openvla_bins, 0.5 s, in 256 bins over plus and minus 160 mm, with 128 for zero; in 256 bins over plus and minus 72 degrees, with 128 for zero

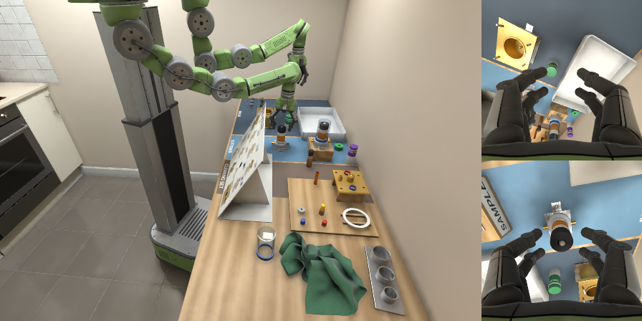R 199 -166 1192, -5 79 61, -97 -17 15, 60, tips 18 -38 147, 18 38 147, -18 38 147, -18 -38 147. L 287 -412 1321, 2 81 58, 95 -20 25, 45, tips 18 31 146, 18 -30 146, -18 -31 147, -18 32 146. Base. Camera 683, -2 -81 -59

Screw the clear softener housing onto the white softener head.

125 136 74 128 123 123 120 128 128 128 128 128 128 128 128 128 128 128 128 128 128 128 128 128 128 92 128 128 128 128 128 128 128 128 128 128 128 128 128 128 128
